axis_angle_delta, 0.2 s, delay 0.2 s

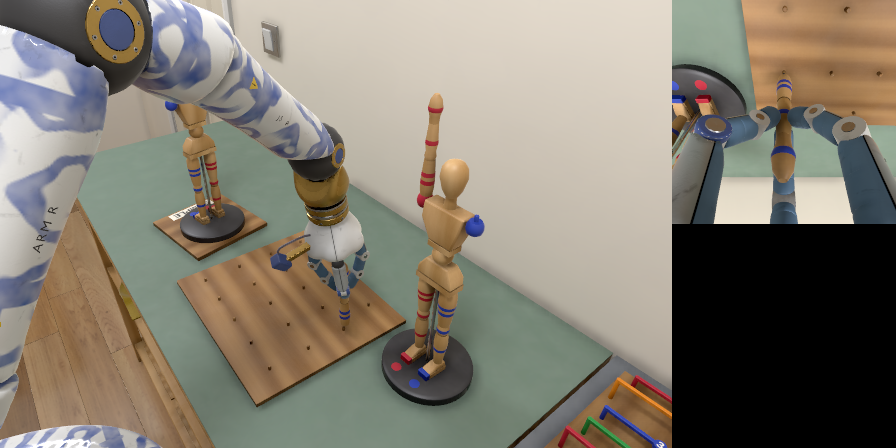R 551 182 111, 17 0 -99, 50 86 8, 8, tips 0 -12 146, 10 7 146, -11 6 146. Base. Camera 204 -283 624, 48 67 -56, 81 -59 -1

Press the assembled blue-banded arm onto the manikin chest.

position: -0.1 -1.2 2.3; gripper: 0.0; thumb: 0.0 1.3 -0.7; index: -1.6 -1.1 -1.1; middle: 1.7 -0.9 -1.1
base: 0.0 0.0 0.0
